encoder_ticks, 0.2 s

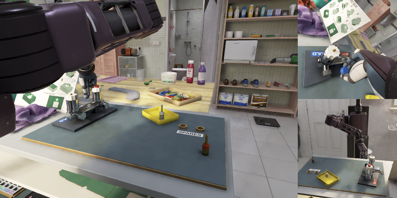R joints 104 18 -114 101 63 -49 69, 520 64 947, 0 0 -100, 86 50 0, 15, tips 13 24 104, 20 52 105, 6 52 105, -8 34 49, -18 34 44. Torso joints 640. Base. Camera -114 -383 1155, 92 26 -30, 27 -96 -1
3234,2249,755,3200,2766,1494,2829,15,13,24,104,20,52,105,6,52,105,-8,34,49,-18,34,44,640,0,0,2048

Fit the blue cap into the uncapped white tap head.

3260,2181,794,3155,2828,1457,2819,0,14,35,101,19,47,103,5,46,103,-8,34,48,-18,34,43,639,0,0,2048
